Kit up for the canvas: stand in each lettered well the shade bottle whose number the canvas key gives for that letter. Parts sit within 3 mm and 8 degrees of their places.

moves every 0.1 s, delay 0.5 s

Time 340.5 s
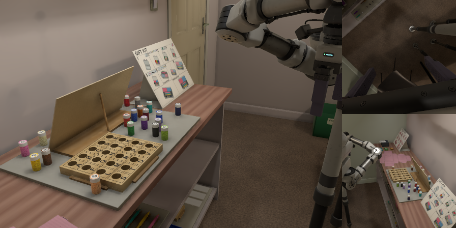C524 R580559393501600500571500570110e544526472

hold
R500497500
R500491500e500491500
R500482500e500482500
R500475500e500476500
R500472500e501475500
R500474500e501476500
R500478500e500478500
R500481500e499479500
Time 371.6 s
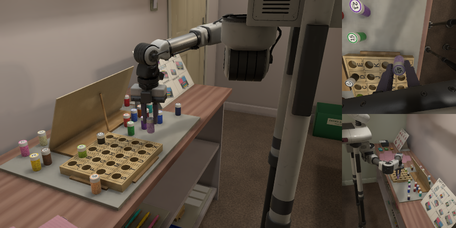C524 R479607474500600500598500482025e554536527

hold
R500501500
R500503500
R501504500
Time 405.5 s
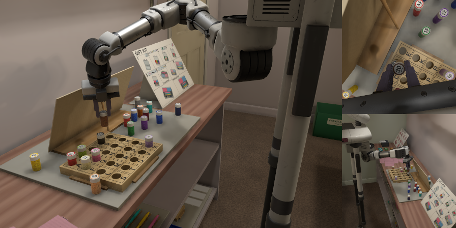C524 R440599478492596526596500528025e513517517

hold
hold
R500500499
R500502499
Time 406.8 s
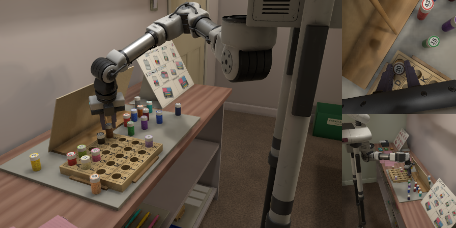C524 R441614485491596526594500534025e514525520

R500503500
R500502500500500500511
hold
hold
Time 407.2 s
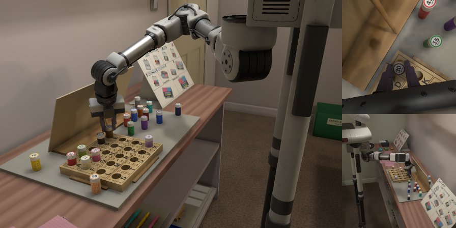C524 R441616485491596526594500534025e514527520

hold
hold
hold
hold
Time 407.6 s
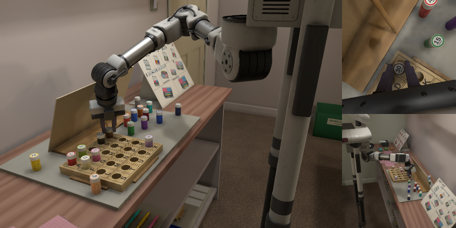C524 R441618485491596527594500534025e513527520

hold
R500490500
R500478500e506490500
R500460500e510481499
R500448500
R500440501
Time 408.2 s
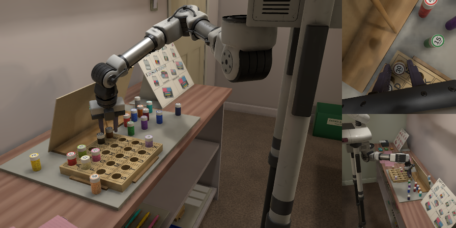C524 R441618485491596527594500534036e513527520

R500440500e514485500
R498440502e512494502
R496442505499500500500e508503503
R493448512499500499500e505499501
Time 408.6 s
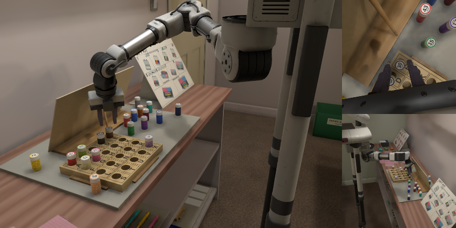C524 R441610485490596526594500534036e516523520

R489457519498499499500
R484472529498498499500
R480485537497497499500
R479497545497497498500
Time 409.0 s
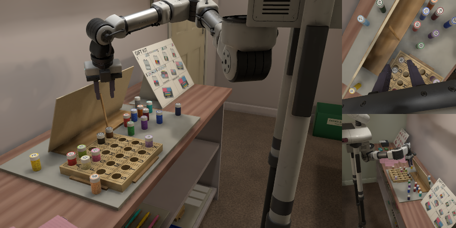C524 R441582485490596526594500534036e521516519

R478503550497497498500
R480512552497497498500
R482519553496496498500
R486527552496496498500
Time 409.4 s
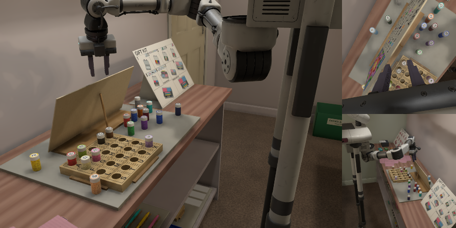C524 R437567492490597524593501536036e523515519

R489532550497497499500
R492538547498497499500
R494541545498497499500
R496544543498497499500
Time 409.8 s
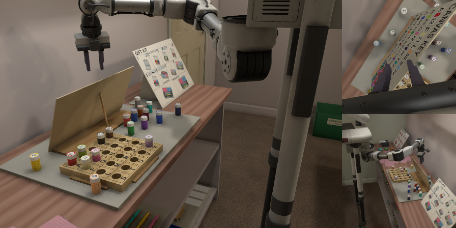C524 R427569514493598517592500540036e520519520

R498545540498498499500
R499546538498498499500
R500545535498498499500
R501541530498498499500
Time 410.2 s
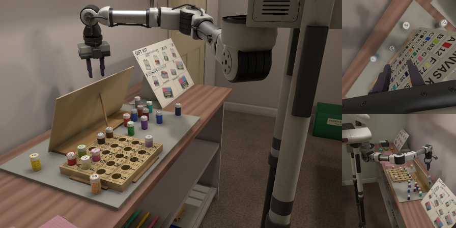C524 R423582534494599512590500545036e517528521

R502536526499498499500
R501527518
R500517512500499500500
R500508506
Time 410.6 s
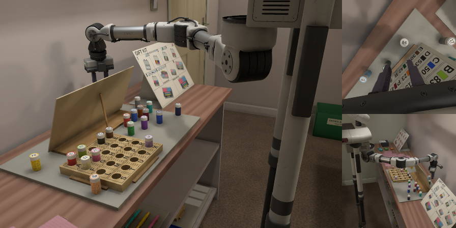C524 R422597549495600509588500547036e512539521

hold
hold
hold
R500505500
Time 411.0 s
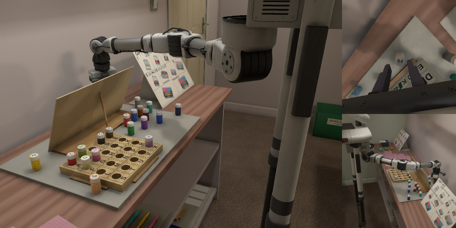C524 R422612559497600506587500549036e507547519

R500511499
R500515499
R500515500500500500484
R500510500
R500506500
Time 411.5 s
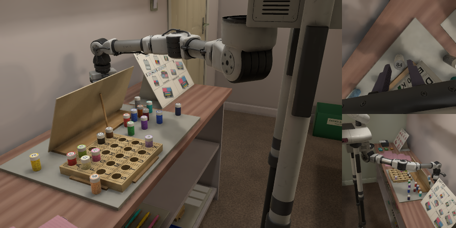C524 R422614561496600506587500550036e506548518

hold
hold
hold
R500501500500500500493
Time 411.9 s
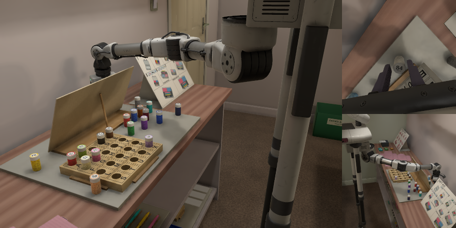C524 R422619561496600506587500550036e505551518

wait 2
R501491498
R501480496
R502465492
R503455488
R505448484
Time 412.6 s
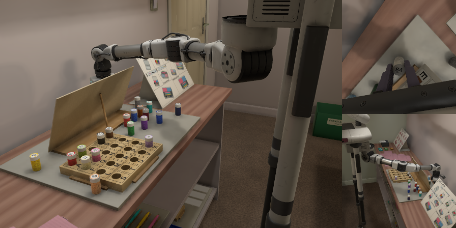C524 R422620561496600506587500550025e505551518

R506445480
R507444478
R508445476
R509447474
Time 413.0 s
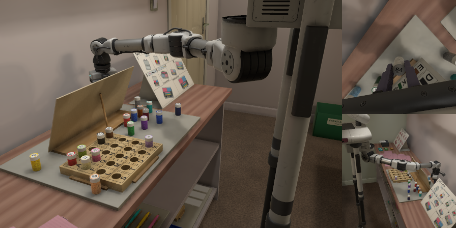C524 R423611558496600506587500550025e508547519

R512449471e515476501
R514452467
R516456463
R518464459
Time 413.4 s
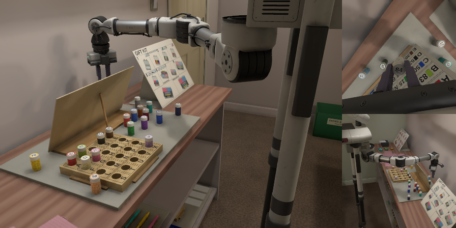C524 R425591551496600507587500550025e514535521

R520473456
R523487454
R524499453
R524513453
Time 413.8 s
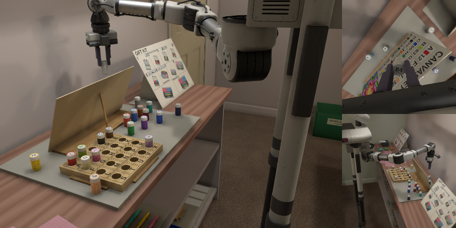C524 R431568538496600507587500550025e521525522

R524524453
R523533455
R522539459
R521543462
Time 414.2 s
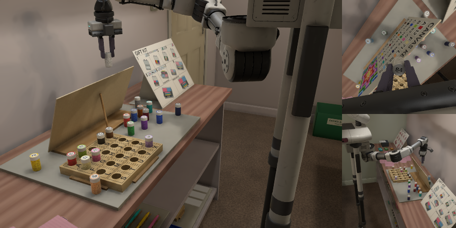C524 R440559520497600507587500550025e529518522

R520546464
R519547466499500501500
R518548468
R517548471
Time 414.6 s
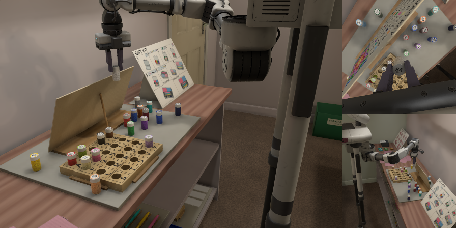C524 R449569501497600507587499550025e537519523

R516548472
R515544475
R512538479
R509528485
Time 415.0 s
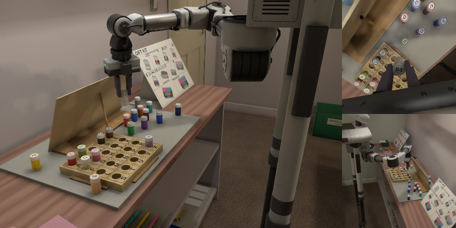C524 R457587487496600506587500550025e539526525

R506518491
R503508496
hold
R500500500
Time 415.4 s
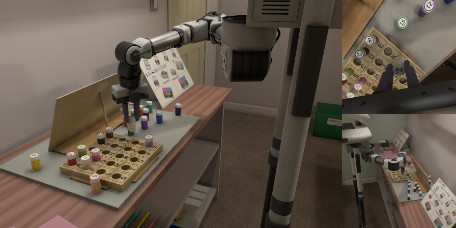C524 R463604478496600506587500550025e538534527

hold
hold
R500502500
R500505500
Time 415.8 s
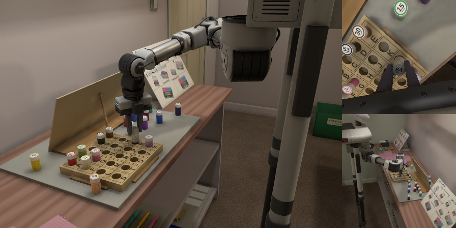C524 R466613473496600506587500550025e536538527

R500506500
R499506500
R500506500
R500506500
R500506500
R500505500
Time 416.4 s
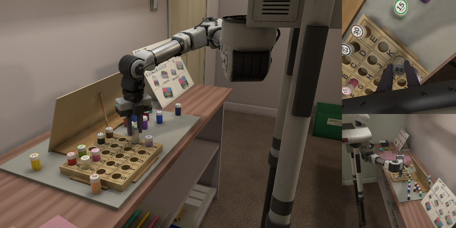C524 R466614473496600506587500550025e536539527

R500505500
R500504500500500500511
hold
hold
